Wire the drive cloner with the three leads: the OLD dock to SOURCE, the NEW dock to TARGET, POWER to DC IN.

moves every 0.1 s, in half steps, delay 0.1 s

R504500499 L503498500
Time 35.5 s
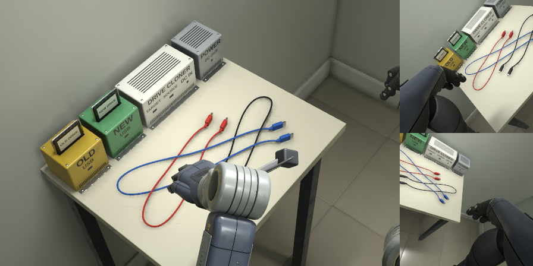C551 R574692408500600500448500585096t515488623i521606624m504606625r487607622l472604602e564697346 L489712379500600500552500415096t515512623i521394624m504394625r487393622l472396602e477703296

B502499500
B507496501
B515492502
B523489504
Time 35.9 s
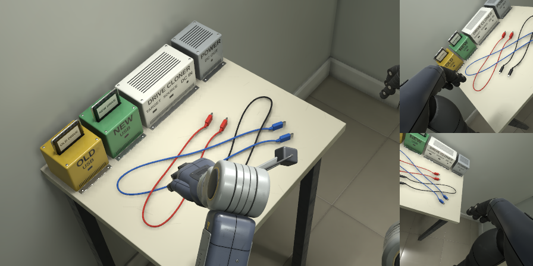C551 R574692409500600500447500585096t515488623i521606624m504606625r487607622l472604602e564697347 L489712381500600500552500415096t515512623i521394624m504394625r487393622l472396602e477703297

R501502507 L502502506 B530485504
B536482505
B542479506
B547477507
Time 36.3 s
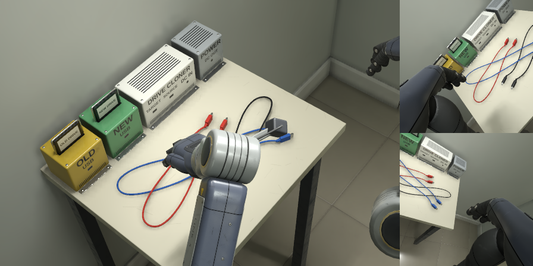C551 R570692428500600500446500584096t515488623i521606624m504606625r487607622l472604602e561697365 L486712398500600500554500416096t515512623i521394624m504394625r487393622l472396602e475703314

B550475507
B553473508
B555472508
B556472508
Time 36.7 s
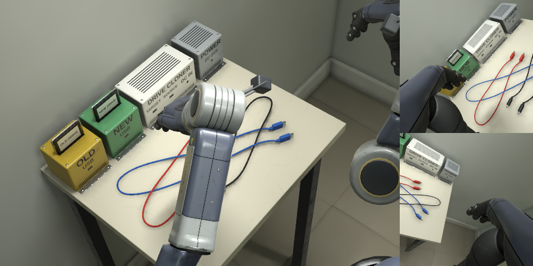C551 R565692449500600500444500583096t515488623i521606624m504606625r487607622l472604602e558697383 L481712417500600500556500417096t515512623i521394624m504394625r487393622l472396602e473703331

B556473508
B554473508
R503498497 B552474508
B549475507
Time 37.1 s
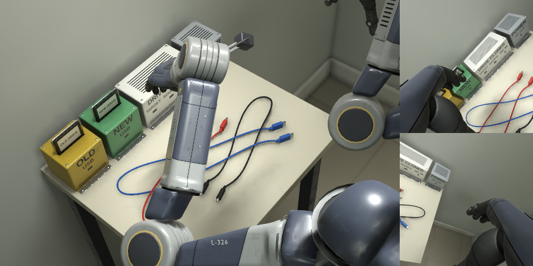C551 R558692478500600500442500582096t515488623i521606624m504606625r487607622l472604602e552697415 L475712444500600500558500418096t515512623i521394624m504394625r487393622l472396602e469703360

B545478506
B539480505
B534483505
B527486504
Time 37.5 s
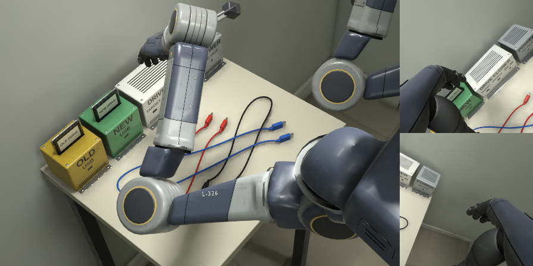C551 R553692498500600500441500581096t515488623i521606624m504606625r487607622l472604602e548697434 L471712462500600500559500419096t515512623i521394624m504394625r487393622l472396602e466703378

B520490503
B513494502
hold
hold
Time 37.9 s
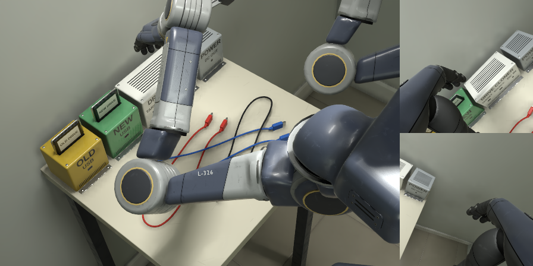C551 R551692504500600500440500580096t515488623i521606624m504606625r487607622l472604602e546697441 L469712468500600500560500420096t515512623i521394624m504394625r487393622l472396602e465703383

hold
hold
L503500503
hold
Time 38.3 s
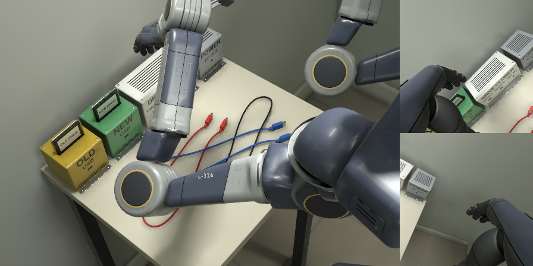C551 R551692503500600500440500580096t515488623i521606624m504606625r487607622l472604602e546697441 L469712467500600500560500420096t515512623i521394624m504394625r487393622l472396602e465703383

hold
hold
hold
Rm500499500
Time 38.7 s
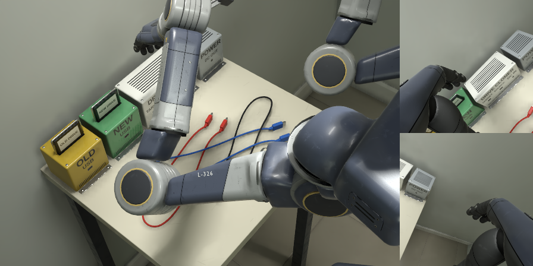C551 R551692504500600500440500580096t515488623i521606624m504606625r487607622l472604602e546697441 L469712467500600500560500420096t515512623i521394624m504394625r487393622l472396602e465703384

R503500500i498500500m500488501r500494501l500499500
Ri496500500m500457488r500467498l502482507
Ri495500500m502442464r502438474l505451500
Rm502456455r502445453l507438474
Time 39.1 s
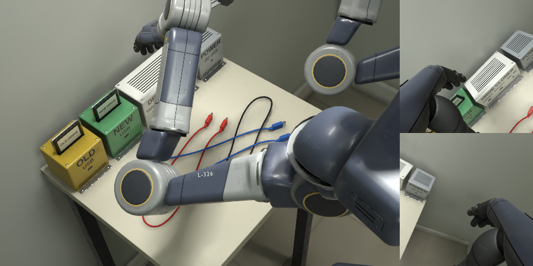C551 R551692504500600500440500580087t515488623i518605624m504576620r487584622l473593607e546697441 L469712467500600500560500420096t515512623i521394624m504394625r487393622l472396602e465703383

Ri498500500m502480465r503469452l505456455
Rr501493472l503484459
Rm500498493r500499491l500499480
Rm500500496r500500498l500501494
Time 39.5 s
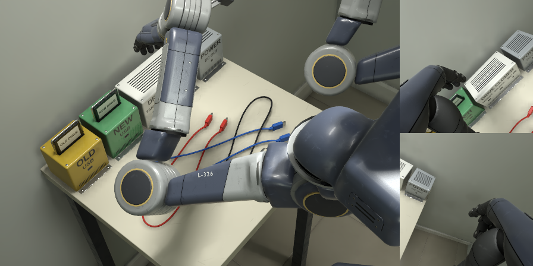C551 R551692504500600500440500580071t515488623i516605624m506543577r490539570l478538562e546697441 L469712467500600500560500420096t515512623i521394624m504394625r487393622l472396602e465703383

Rr500500498l500501497
Li498500500m500512501r500507501l500501500
Rr500500498l501500499 Li496500500m500543488r500533498l502518507
Rr500500498 Li495500500m501558464r502561474l505549500
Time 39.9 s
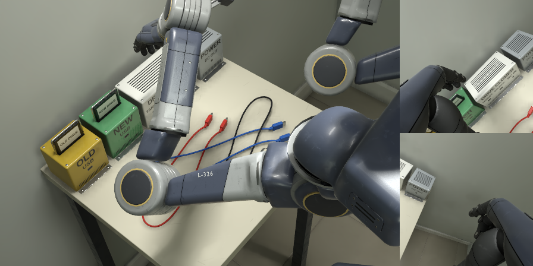C551 R551692504500600500440500580072t515488623i516605624m506544575r490539568l478539559e546697441 L469712467500600500560500420096t515512623i520394624m504401626r488398622l472397603e465703383

Lm502544455r502555453l507562474
Rr500501499 Li498500500m502520465r504531452l505544455
Rr500501499 Lm501505485r502505472l503515461
Lm500502493r500501491l501500480
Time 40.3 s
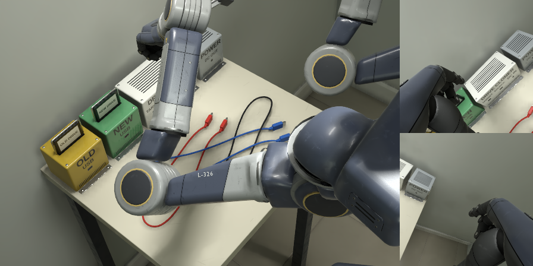C551 R551692504500600500440500580072t515488623i516605624m506544575r490540567l479539559e546697441 L469712467500600500560500420072t515512623i516395624m506456579r490460572l478462567e465703383

Lm500500496r500500495
R505496493t500507502i500493502 Lt500493501i500507501m500500497l501500496
R507490484500502500500t500512501i500489501e496486483 Lt500488501i500511501r500500497l500500498
R507490468500506500500t500511501i500489501e493482454 Lt500487501i500512501
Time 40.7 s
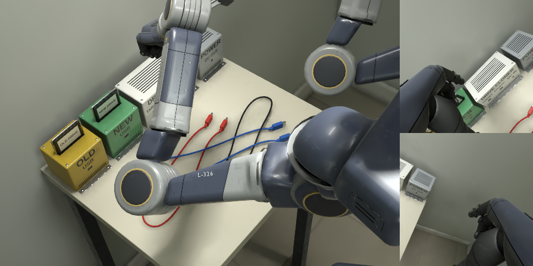C551 R551691502500600500441500581062t515494625i516599626m506544575r490540566l479539559e546696439 L469712468500600500560500420061t515506624i516402625m506456575r490460567l479461560e465703383

R504502449500510500500t500511500i500488500e497488424 Lt500489498i500513492
R497524434500512500500t500510500i500488500e508506394 Lt500489491i500514486
R486552428500512500500t500512500i500488500e525530372 Lt500487483i500512484
R480578430500512500500t500511500i500488500e546566380 Lt501490485i501510490
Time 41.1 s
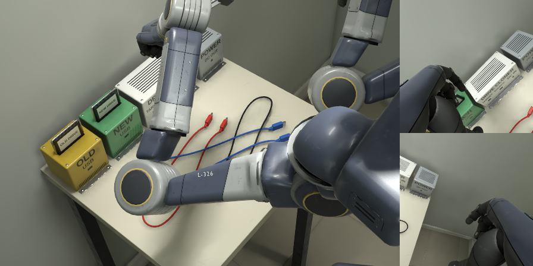C551 R550694491500600500447500585043t515506625i516585625m506544575r490540566l479539559e546695425 L469712467500600500560500420039t516491619i516419615m506457575r490460566l479461560e465703384

R476594437500510500500t500510500i500488500e564596405 Lt501489490i502510495
R473602447500510500500t500510500i500488500e580608427 Lt501489497i501510499
R472606451500510500500t500509500i500489500e592606441 Lt501490499i501505500
R471608454500508500500t500509500i500495500e600598455 Lt500492499i500505500
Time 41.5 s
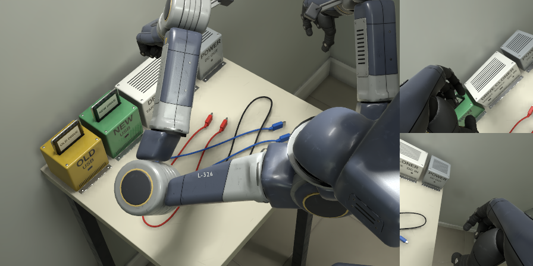C551 R544715478500600500454500589023t515519625i516571626m506544575r490540566l479539559e559714402 L469712467500600500560500420019t517478607i517431608m506457575r490460566l479461560e465703384

R474610457500508500500t500503500e605588469 Lt499502499i500503499m500500499r500500499
R475610461498508501500t501514497i502485496m500500498r500500498l500500499e605576482 Lt500493496i502513494m500500497r500500498l500500498
R476608465500508503500t500502500i499498500m500500499r500500499l500500501e604578515 Lt501500500i500502500m500499500r500499500l501500500
R480602470500508503500t501513497i501488497l500500499e601584551 Lt501499501m500500501r500500501l500500501
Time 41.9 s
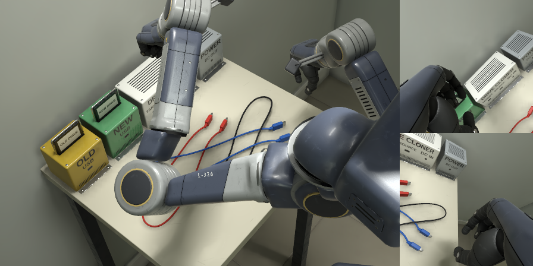C551 R538740469500600500459500591007t516529624i517560624m506544574r490540566l479539559e582733395 L469712467500600500560500420009t517472605i518439605m506457573r490460565l478461559e465703384

R486592478500506500500t503529488i504474488m500500498r500501498l500501498e590576576 Lt501498500i500501501m500500501r500500501l500500501
R491578484500506500500t499498501i499505501m500500501r500500501l501500500e572554576 Lt500499501i500498501m500500501
R495562488r500500501l500500501e550534560
R498544494e533520543
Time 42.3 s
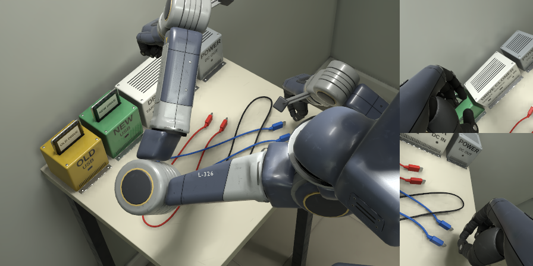C551 R534760464500600501463499593002t515534623i516559624m506544574r490540566l479539559e605751411 L469712468500600500560500420009t518470606i518436607m506456574r490460566l478461560e465703384

R500524497498500501500e518512527
R500512497e509506516
hold
hold
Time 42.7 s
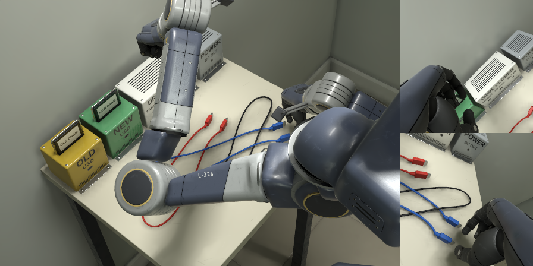C551 R534764464500600500463500593010t515529625i515564625m506544574r490540566l478539559e608752416 L469712467500600500560500420010t518471606i518435608m506456575r490460566l478461560e465703384

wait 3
R506498500 L506498500
hold
R504498499 L504498499
hold
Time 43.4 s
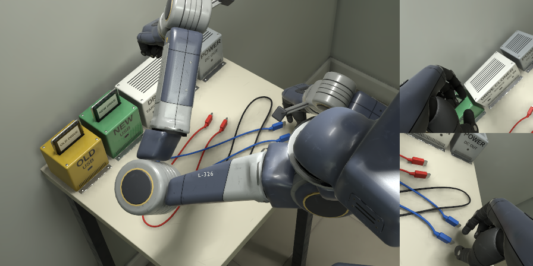C551 R534764464500600500463500593011t515528625i515564625m506544574r490540566l478539559e608752416 L469712468500600500560500420010t518471607i518435608m506456575r490460566l478461560e465703384

hold
R496506498
R490516495e499502508
R486526493e503504516
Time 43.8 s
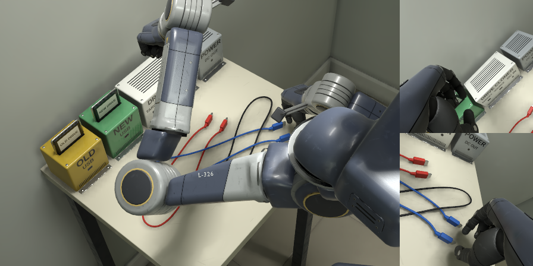C551 R533765464500600500463500593011t515528625i515564625m506544574r490540566l478539559e608752416 L469712467500600500560500420010t518471607i518435608m506456575r490460566l478461560e465703384

R485532494e503504519
R489530496e503502516
R495524497500500500500e506502513
R499516498e506502513
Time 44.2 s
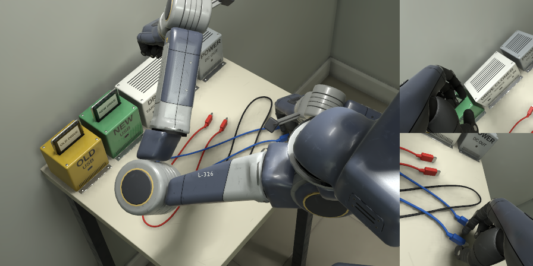C551 R530772463500600500463500593011t515528625i515564625m506544574r490540566l478539559e610753420 L469712467500600500560500420010t518471607i518435608m506456575r490460566l478461560e465703384

R502508499e503502510
R503504500e502502506
hold
hold
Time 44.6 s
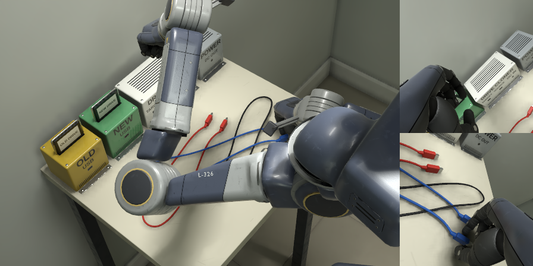C551 R530773463500600500463500593011t515528625i515564625m506544574r490540566l478539559e610754422 L469712467500600500560500420010t518471607i518435608m506456575r490460566l478461560e465703384

Rt500506500i500496500
Rt500507500i500495500
Ri500495500
Rt500506500i500495500
Rt500505500i501495500
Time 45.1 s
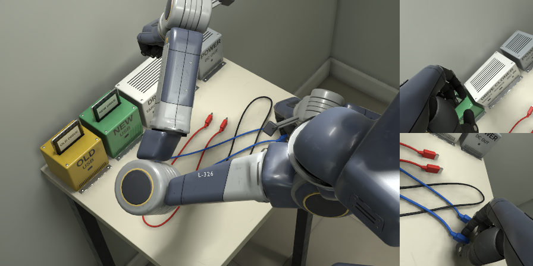C551 R530773463500600500463500593002t515535625i516560626m506544574r490540566l478539559e610754422 L469712467500600500560500420010t518471607i518435608m506456575r490460566l478461560e465703384

Rt500505500i501495500
Rt501503499i501496499
Rt501508497i501492497m500500498r500500498l501500499
Rt501513495i502488495m500500497r500500497l501500497
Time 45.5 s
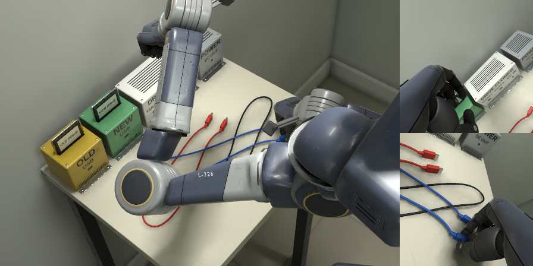C551 R530773463500600500463500593000t515537625i516558626m506544574r490540566l478539559e610754422 L469712467500600500560500420010t518471607i518435608m506456575r490460566l478461560e465703384

Rt501514495i502487495m500500497
Rt501514495i502487495m500500497r500500497l501500497
R502496499m500500497r500500497
R502494499m500500497l501501498
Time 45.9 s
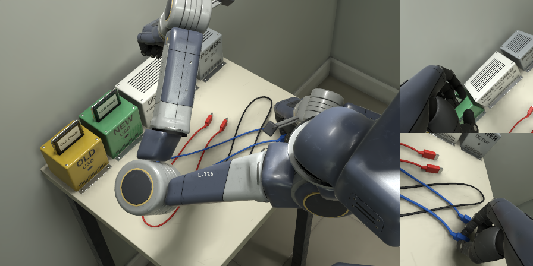C551 R530773462500600500463500593000t515538624i516557625m506544571r490540563l479539556e610754422 L469712467500600500560500420010t518471607i518435608m506456575r490460566l478461560e465703384

R503486500m500500497r500500497l500500498e493500504
R503478500e488500505
R503468500m500500497r500501497l500500498e482496497
R503462497
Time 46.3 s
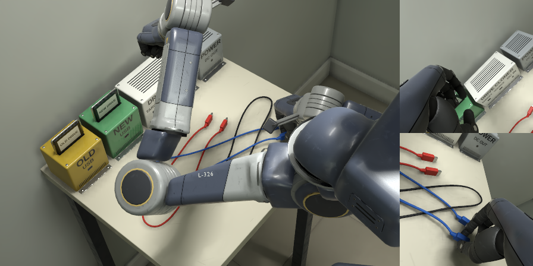C551 R530770463500600500463500593000t515538624i516557625m506544567r490540559l479539554e608754422 L469712467500600500560500420010t518471607i518435608m506456575r490460566l478461560e465703384

R503468497t502513495m500500497r500501498l500501498
R503478500
Rm500501497r500501499l500501499
hold
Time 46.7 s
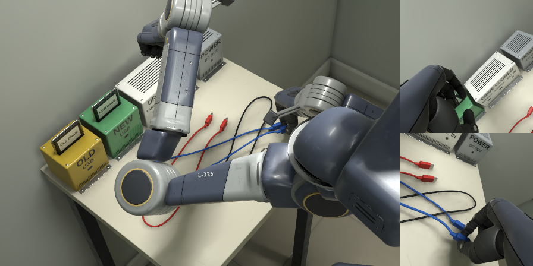C551 R530764462500600500463500593000t515538624i516557625m506544565r490541557l478540552e606753420 L469712467500600500560500420010t518471607i518435608m506456575r490460566l478461560e465703384

hold
Rr499501499l500501499
hold
R502500499
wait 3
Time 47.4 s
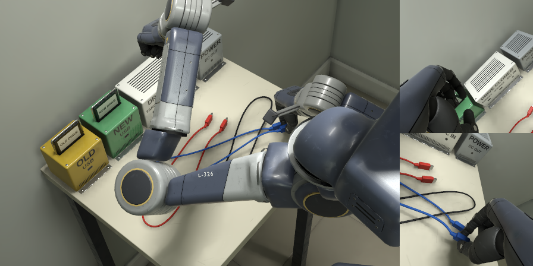C551 R530764462500600500463500593000t515538624i516557625m506545563r490542556l478542551e605753420 L469712467500600500560500420010t518471607i518435608m506456575r490460566l478461560e465703384

Rt503520493i504481492l500500501
Rt504524490i505477489e500502513
Ri502476489r500501500e501504523
Ri499476488l501500500e501504523
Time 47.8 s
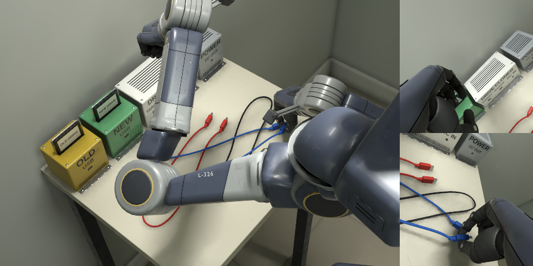C551 R530764462500600500463500593000t513540624i519556626m506545563r490542556l478542551e605753421 L469712467500600500560500420010t518471607i518435608m506456575r490460566l478461560e465703384

Rt508523490i504476489e501504520
R503498497503500503500 L504498499500498497500i500501500
R503494497508500504500 L504498499499494493500
R500488500516496507500 L506502498497486487500
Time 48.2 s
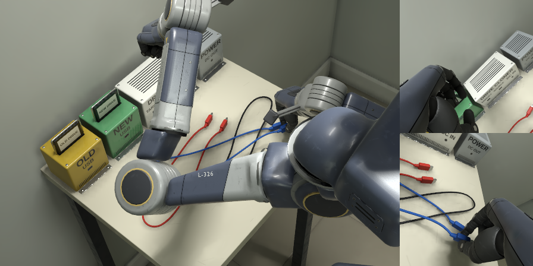C551 R530763462499600503463497593000t515539624i516557625m506545562r490543556l478542551e607754425 L470712467503600500561498421010t518471607i518436608m506456575r490460566l478461560e465703384

R497484503524492513500 L510508497495478478500t500499500
R494478505531484518500 L519516497495470470500
R491474508534476521500 L527524495496466464500e504504507
R486472509531468521500 L533532493495464463500e496494493
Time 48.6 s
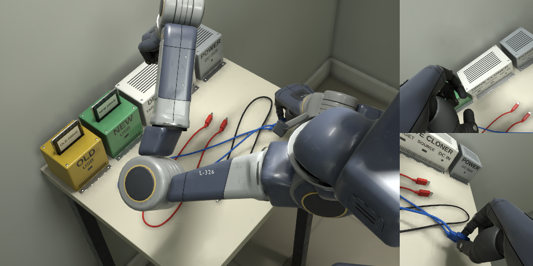C551 R528759464485596523455473585000t515539624i516557625m506545562r490543556l478542551e617755430 L474716467524597499574481435009t518470607i518436608m506456575r490460566l478461560e466705387

R485472510525464521500 L541538489493462461500e496494485
R485476513520458517500 L549544487493462461500e497502481
R486480517514454514500 L555548488493462461500e499506480
R486482517512452514500 L558550488493462461500e505522481
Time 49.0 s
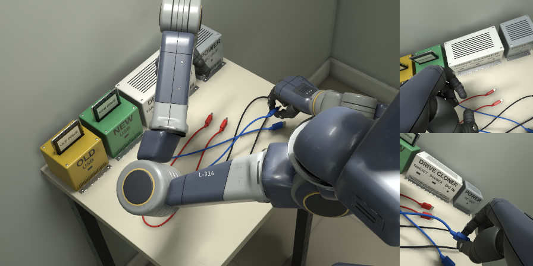C551 R523754467465589530436454562000t516539624i516557625m506545562r490543556l478542551e629755436 L485725465551586506580455460009t518470607i518436608m506456575r490460566l478461560e465705383

R487482516507450512500 L561554485493462461500e517548483
R490484513505450512500 L561554485495464463500e526562484
R492486512503454510500e507500489 L557550486495464463500
R495488512502458506500e487504485 L553544489494466465500
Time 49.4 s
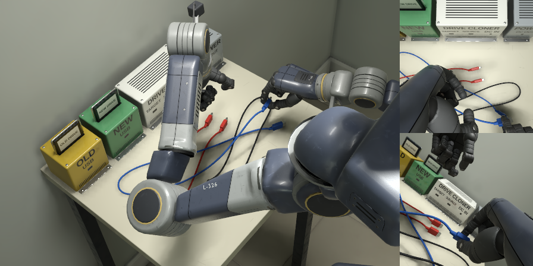C551 R520751470451585519424447537000t516539624i516557625m506545562r490543556l478542551e635754437 L496735463568571517573435481009t518470607i518436608m506456575r490460566l478461560e468714380

R495490510501458504500t504523490 L549540490496468467500
R494494505500456506500 L546538490495472470500
R497494505500458503500 L542534491497476474500
R497492503500462503500 L537528495496480480500
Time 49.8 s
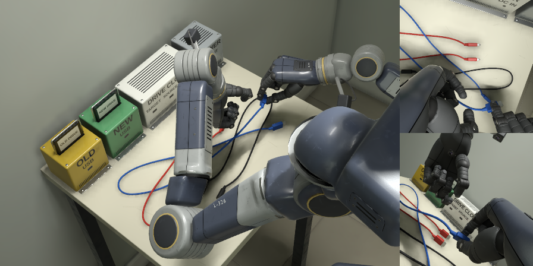C551 R518749472445583503418445512000t516539624i516557625m506545562r490543556l478542551e629755433 L507743461578554532557418499009t518470607i518436608m506456575r490460566l478461560e476727375

R497492500500470503500 L527520495497488487500
R498496501501480502500 L519512497499494493500
R500498500501490502500 L510506499
hold
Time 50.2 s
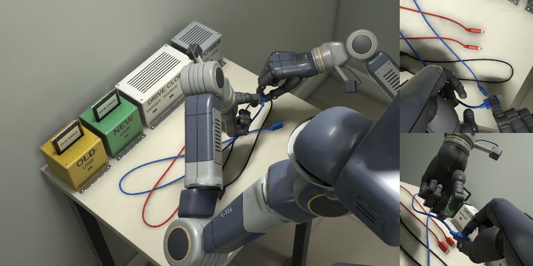C551 R517748472444582493418443496000t516539624i516557625m506545562r490543556l478542551e612755428 L512747461579547538549413504009t518470607i518436608m506456575r490460566l478461560e482734372

R503498497 L502498499
hold
hold
hold
hold
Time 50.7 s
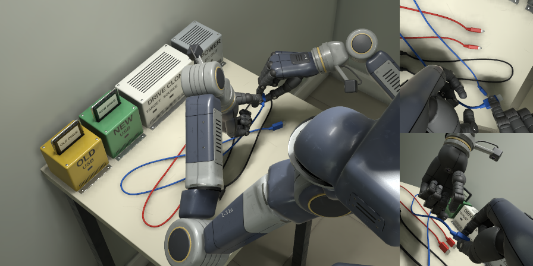C551 R517748472444582493418443496000t516539624i516557625m506545562r490543556l478542551e612755428 L512747461579547538550413504009t518470607i518436608m506456575r490460566l478461560e482734372

L502500499
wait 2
L505500506
L512504514497502500500
L518508519496504498500
L524510522496504498500
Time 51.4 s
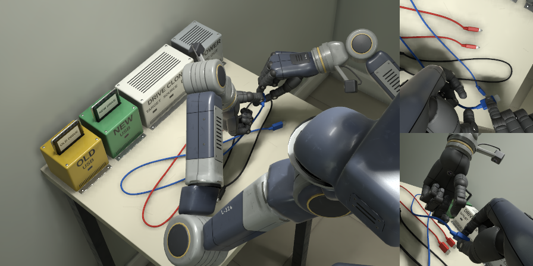C551 R517748472444582493418443496000t516539624i516557625m506545562r490543556l478542551e612755428 L514748463580548537549413505009t518470607i518436608m506456575r490460566l478461560e482733374

L523510515
L521508506
L517506501e500498503
L511504501
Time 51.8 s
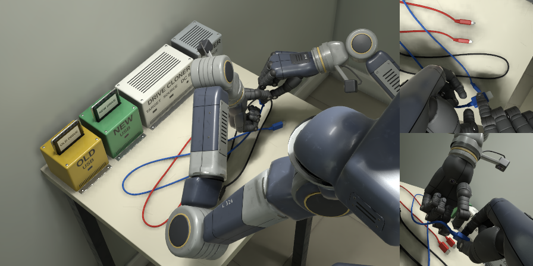C551 R517748472444582493418443496000t515539624i516557625m506545562r490543556l478542551e612755428 L518750466581547535549413506009t518470607i518436608m506456575r490460566l478461560e482733378

L506502500
hold
hold
Lt500495500i500505500
hold
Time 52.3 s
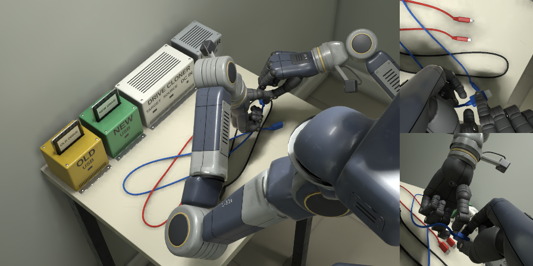C551 R517748472444582493418443496000t515539624i516557625m506545562r490543556l478542551e612755428 L519751466581548535549413505009t518470607i518436608m506456575r490460566l478461560e482733378

Li500505500
Li501505500
Li501505500
Lt500499500i501505500
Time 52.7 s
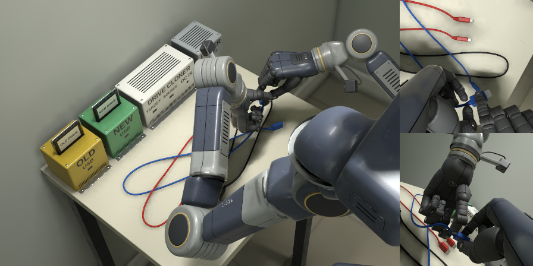C551 R517748472444582493418443496000t515539624i516557625m506545562r490543556l478542551e612755428 L519751466581547535549413505001t518465607i519442608m506456575r490460566l478461560e482733378

Lt500498500i500505500
Lt500497500i500503500
Lt500496500i500500499
Lt500499498i501503498
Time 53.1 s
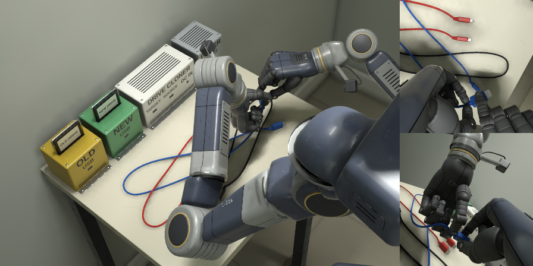C551 R517748472444582493418443496000t515539624i516557625m506545562r490543556l478542551e612755428 L519751466581548535549413506000t517464607i519446609m506456574r490460566l478461560e482733378

Lt500497497i501506497m500500497r500500498l500500498
Lt501496497i501507497r500500497l501500497
Rt504522491 Lm500500497r500500497
Lm500500497r500500497l501499497
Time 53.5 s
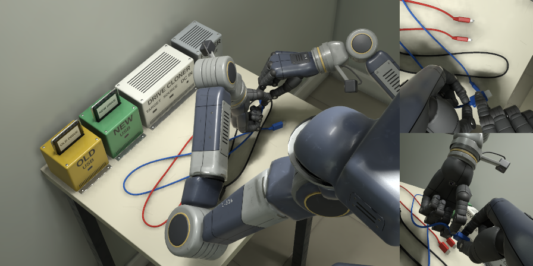C551 R517748472444582493418443496000t515539624i516557625m506545562r490543556l478542551e612755428 L519751466581548535549413506000t518463606i519447608m506456572r490460564l479461557e482733378

Lm500500497r500500497
Lm500500497r500500497l500500498
Lm500500497r500500497l500500498
hold
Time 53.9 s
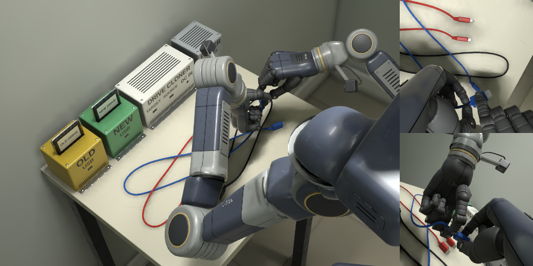C551 R517748472444582493418443496000t515539624i516557625m506545562r490543556l478542551e612755428 L519751466581548535549413506000t518463606i519447608m506456569r490460561l479460555e482733378

Lm500500497r500499497l500499498
Rt501512496i502487495
Rt500499500i500499500 Lm500500497l500499498
Rt500499500i500501500 Lr499499498
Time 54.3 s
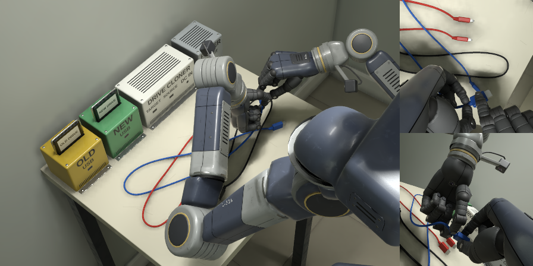C551 R517748472444582493418443496000t515539624i516557625m506545562r490543556l478542551e612755428 L519751466581547535549413506000t518463606i519447608m506456565r490459558l479459553e482733378

Rt501498500i500503500
Rt501497500i500504500 Lm500499499l500499499
Rt500492500i499508500m500500502r500499502l500499501 Lr500498499
Ri499506500m500497504r500500504l501498505
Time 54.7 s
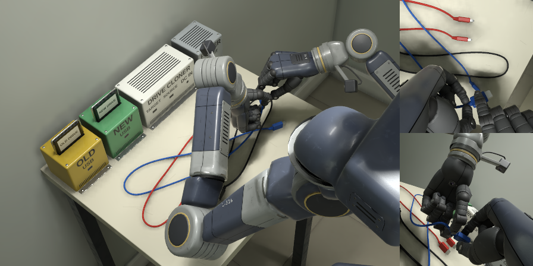C551 R517748472444582493418443496003t515535624i516561626m506545563r490543556l478542551e612755428 L519751466581547535549413505000t518463606i519447608m506455563r490458556l478458551e482733378

Rm500500505r500499505l500499503 Lt500496498m500500501r500499501l500501501
Rm500498505r500497504l501498504
Rm500500507r500498504l501498503
R504496499m500500505r500499504
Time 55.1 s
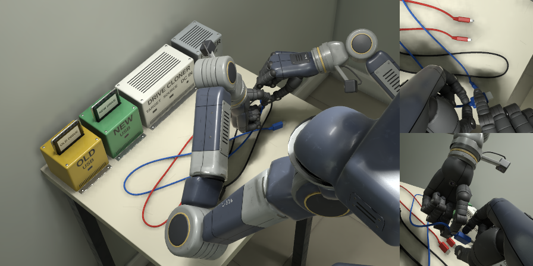C551 R517748472444582493418443496011t515529624i515566626m506544568r490541561l478540555e612755428 L519751466581547535549413505000t518463606i519447608m506455564r490457557l478459551e482733378

R507492499m500501504l500500502
R514482501r500500502
R524468503m500500502l500500501
R528462502r500500501l500500501
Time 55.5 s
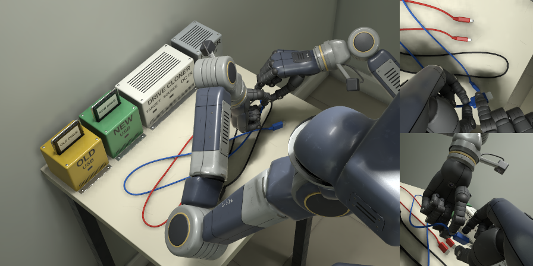C551 R519745472444582493418443496011t515528625i515566626m506543573r490540565l478539558e612755428 L519751466581548535549413505000t518463606i519447608m506455564r490457557l478459552e482733378

R525466502 Lt500495498i501505497m500500499r500500499l501499499
R514476501i500499500 L500500497500500503500
R501488504501498504500 L496500495496496508500
R485498507501496510500 L489500493493490514500
